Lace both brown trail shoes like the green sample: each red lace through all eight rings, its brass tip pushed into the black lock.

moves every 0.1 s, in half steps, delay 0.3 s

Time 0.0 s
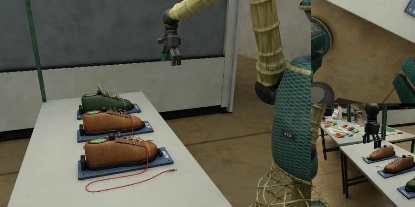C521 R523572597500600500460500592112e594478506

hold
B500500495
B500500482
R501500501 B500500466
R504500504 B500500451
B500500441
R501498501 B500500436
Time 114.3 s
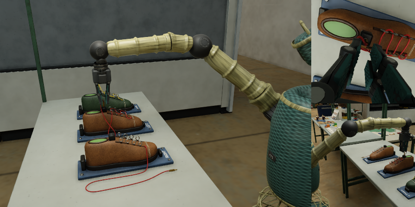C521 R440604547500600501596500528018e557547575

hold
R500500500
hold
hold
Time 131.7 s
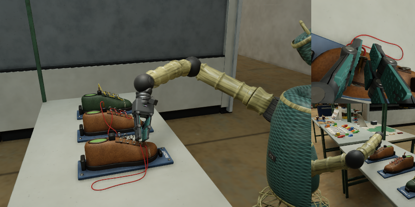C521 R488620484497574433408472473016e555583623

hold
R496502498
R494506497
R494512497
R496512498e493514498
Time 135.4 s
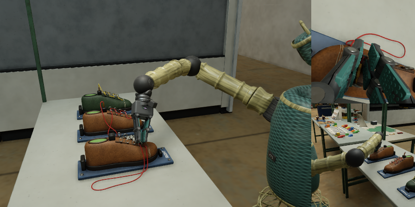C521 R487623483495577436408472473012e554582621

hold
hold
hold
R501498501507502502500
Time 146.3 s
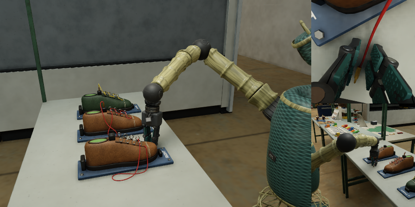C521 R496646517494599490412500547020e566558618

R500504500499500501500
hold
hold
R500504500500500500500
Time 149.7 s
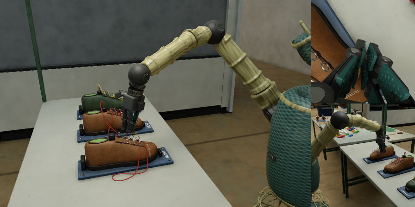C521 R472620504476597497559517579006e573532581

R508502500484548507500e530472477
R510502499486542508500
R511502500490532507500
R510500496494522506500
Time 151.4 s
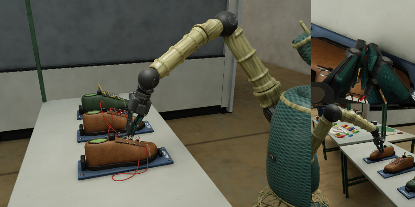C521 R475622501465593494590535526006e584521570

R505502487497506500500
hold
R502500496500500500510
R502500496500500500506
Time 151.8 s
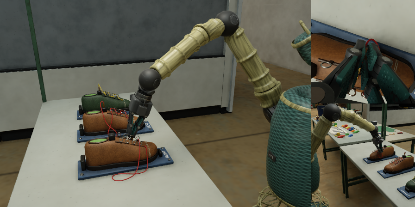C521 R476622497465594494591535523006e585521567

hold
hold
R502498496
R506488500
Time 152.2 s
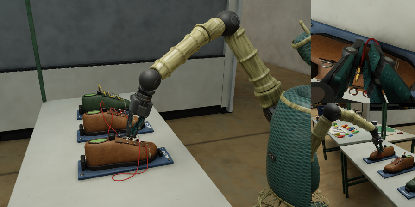C521 R477622497465594494591535521012e585520566

R510474502501500499504
R514470498511502503500
R513478490522506506500e529478429
R512486483534510506500e532480395
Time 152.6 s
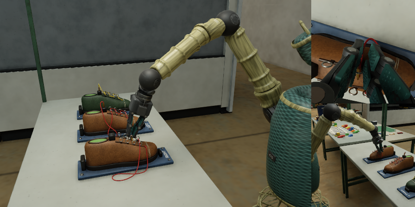C521 R477621497465594494591535520012e586520566

R510490482539512509500e534486374
R509492480541512511500e534496365
R508496479541512511500e529508368
R506504478541512511500e513520389
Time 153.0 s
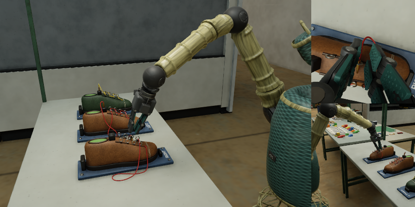C521 R480616495462592510591535522016e592516553

R503510480539512509500e491528418
R500514483530508508500e483526447
R497516489517504506500e485520467
R500508494508502503500e490512484
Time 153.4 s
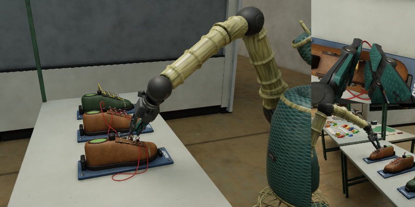C521 R481616491457581540590535524016e597517526

R500500500e497504497
R500500500
hold
hold
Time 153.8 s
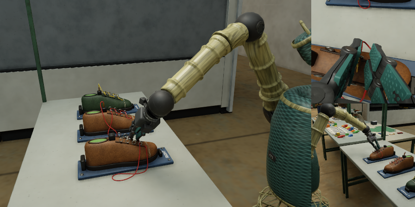C521 R481618488456572554590535526016e594521518

hold
hold
R500502503
hold
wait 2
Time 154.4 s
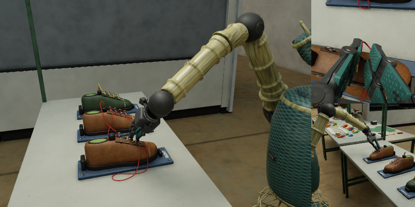C521 R481618488456572554590535526016e594522518

R496506498e487506504
R490512496e477510508
R490514498501502499500e476510512
R496508501e478508515
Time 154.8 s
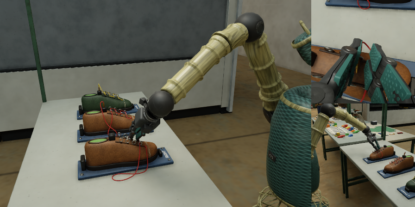C521 R481619489456572554590535526016e594522518

R499504501500500500500e490504512
R500502500500500500484e497500503
R500502500500500500500
hold
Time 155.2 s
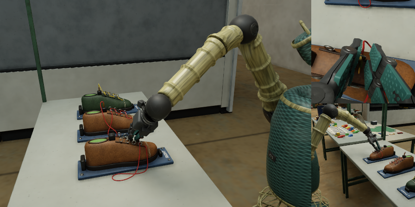C521 R479621488457572555590535526016e589523521

hold
R500500500497498500500
R502492493485494495500
R503486489472490491500
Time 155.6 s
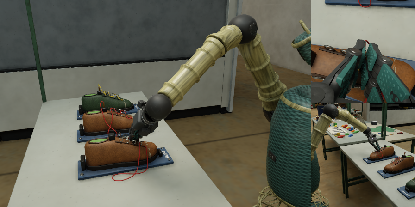C521 R479621488457572555590535526006e589523521

R502492490465486489500e483488599
R500504489463486491500e478496598
R499508490478492494500e483502560
R500506494
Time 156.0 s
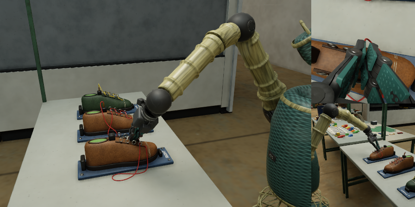C521 R480620487457578545590535526006e588521529

hold
R500500500500500500510
R500500500500500500506
R500498497
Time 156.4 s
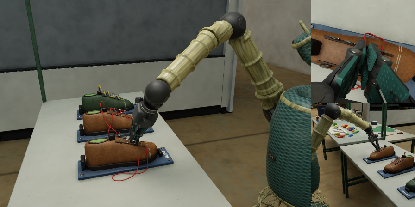C521 R480621485459587528590535526006e585521542

hold
R500500500501500501500
R500500506511504503500
R498502510522510506500
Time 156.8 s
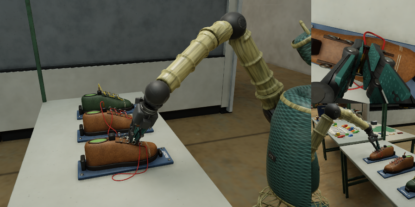C521 R480621485459587528590535526012e585521542

R498500510530512508500
R498498510530510508500e513510427
R498500510520506506500e507508458
R500502506e502502484
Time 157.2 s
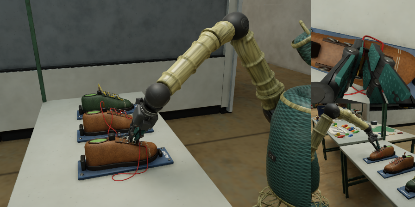C521 R479621486458583537590535525012e586521535

R501500501
R500500500
hold
hold
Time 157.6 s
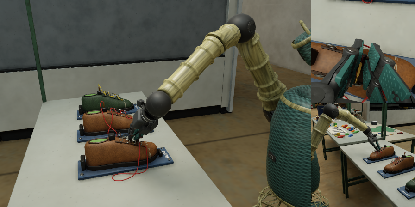C521 R479621488457575550590535526012e588523525

hold
hold
hold
R500502500
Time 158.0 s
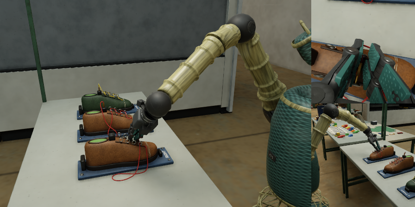C521 R479621488457575550590535526012e588523525

R501502501499500501488
hold
hold
hold
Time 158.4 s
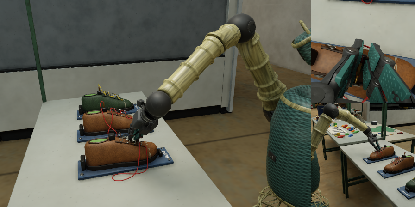C521 R479621488457575550590535526012e588523525

hold
hold
hold
R499498499496498498500
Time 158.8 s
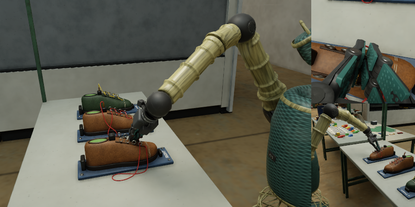C521 R479621488456575550590535526006e588522525

R499494496489496497500
R500496492485494495500
R503500489482494495500
R502504487487496495500
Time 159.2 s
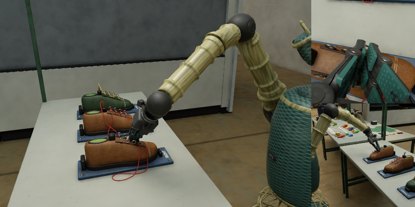C521 R479621488456575549590535526006e588522526

R500502494494498497500
R500502497497498500500
R502500496499498501510
R502500496499498499508
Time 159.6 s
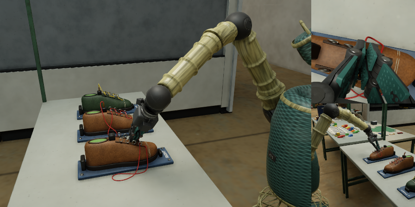C521 R479621486457582538590535525006e587521533

hold
hold
R501496501494498500500
R506484503475490494500e514482553
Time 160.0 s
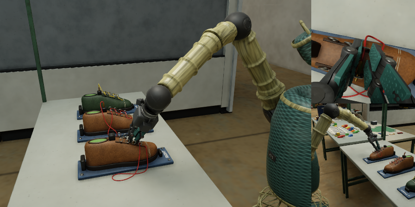C521 R480621485457582538590535526015e587521533

R510472502455482488500e519474592
R513478485455482488500e493492609
R514494462462486489508e472512593
R513504447475490491500e475516549
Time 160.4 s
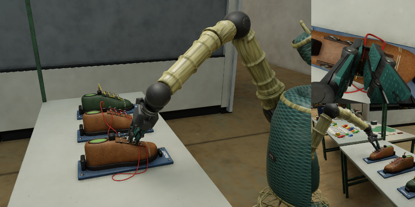C521 R480620485458586529590535526014e588520539

R515500447483494494500e483512517
R514504456489496497500e486510505
R506512472490496498500
R500512486
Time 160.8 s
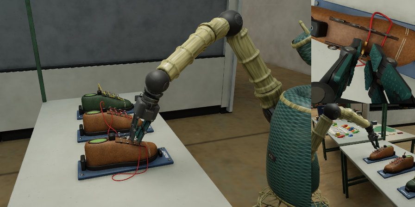C521 R483618479464593500590535526023e585520556

R499508496
hold
R500502500
hold
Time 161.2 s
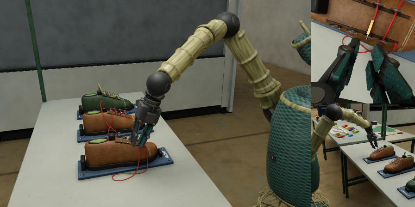C521 R484619472465593492590535526022e582522557

hold
R494508500500500500492
R490516501
R490516501
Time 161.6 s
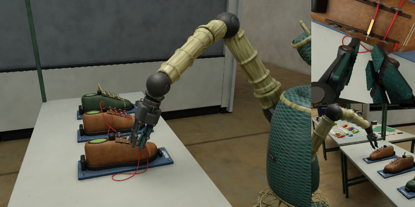C521 R484620472465593492590536526022e582522557

R494508503
hold
hold
R500500500500500500486
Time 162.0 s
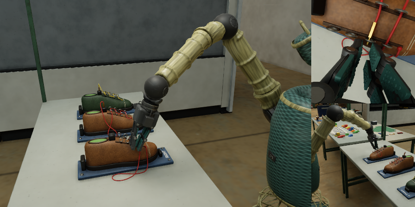C521 R483623472465594492590535526014e580523556

hold
hold
hold
hold
R501500499507504502500
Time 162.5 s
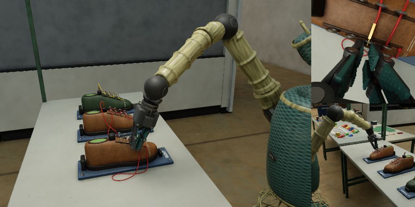C521 R482623472465593492590535526003e580523556

R503500497511506503500
R504498493510504502500
R502498496
hold
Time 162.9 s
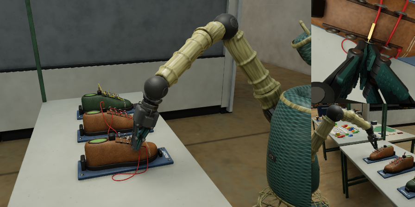C521 R482623472465593494590535525003e581523554

R500500497
hold
R501500499
R501500499
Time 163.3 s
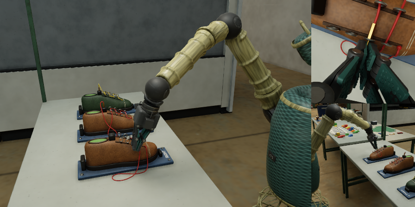C521 R483623471464593499590535525003e582522550

R503498492
R506496483
R511496471e502500484
R515496461500498500500e499502482
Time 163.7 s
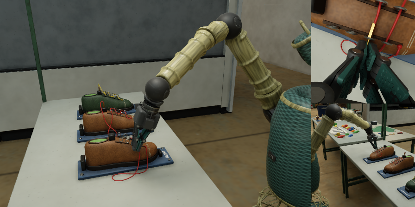C521 R483623471464593499590535525003e582522549

R525498457502486496500e492506494
R536500457502474490500
R552510462500468486500
R569522465502466484500
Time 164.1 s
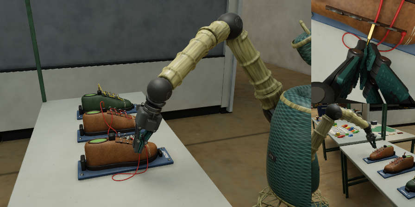C521 R485622465464593499590535526003e582522546

R577530471505466485500e480514525
R580534479505466485500e478516526
R578542489505466485500e478516524
R577546493506466486500e477518519
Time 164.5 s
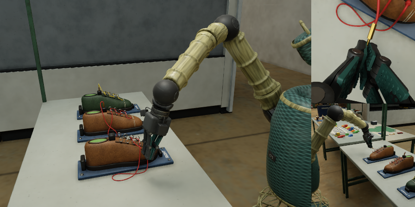C521 R497624456474596493585526546003e579524549

R571552499509464486500e471522516
R562556507510464485500e467528512
R542552512510466485500e463534510
R519542515510468488500
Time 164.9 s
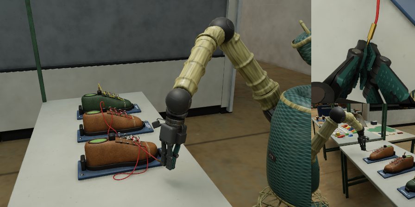C521 R514633453486599492572516568003e575527553

R503532511507476490500
R494520508506484494500
R494508506
R500504503500498500510
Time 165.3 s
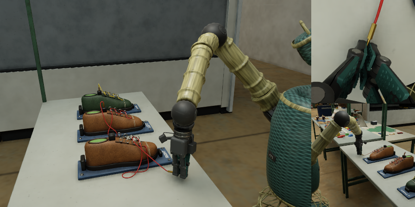C521 R524644455497600498552503585003e568534556

hold
hold
R500500500
R497498500501500501504
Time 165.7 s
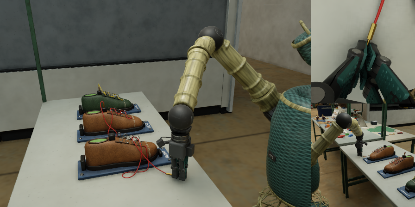C521 R523647457499600500546500589004e565536556

R487490507503500503500
R474480514504500507500
R456480523504500510500e504496507
R444488528504500510500e497502511
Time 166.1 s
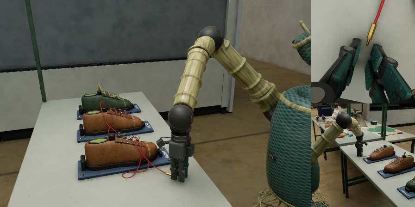C521 R522647457499600500546500589020e565536556

R444498528505500509500e496502504
R458502520504500507500
R479502509503500506500
hold
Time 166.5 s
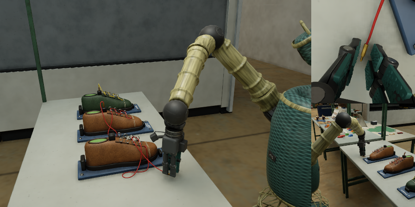C521 R515643460494600503545500589020e566536557

hold
hold
R499506501
R498512504
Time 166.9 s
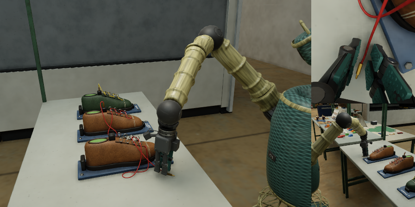C521 R508644464490599505546500589020e565536557

R497514506500502500500
R496512504
R499508501
R500508500
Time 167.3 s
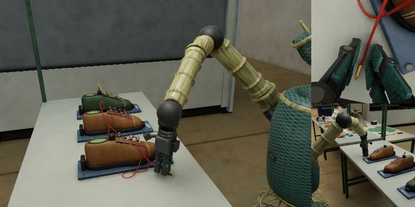C521 R507645465490599505546500589020e565536557

R500508500500500500490
R500508500500500500490
R499508499501500501491
R499506499501500501495
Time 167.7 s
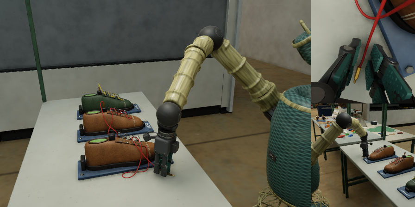C521 R507646465490599505546500589020e565536557

R499506499500500500495
hold
R500506500
hold
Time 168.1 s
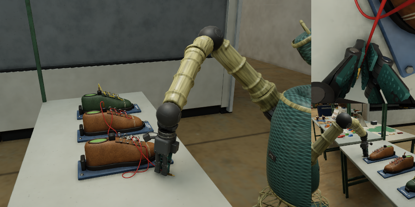C521 R507646465490599506546500589007e565536556

hold
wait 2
R496486498501492501500
R490466496501482501500e503500511
R482448492503468503500e495506518
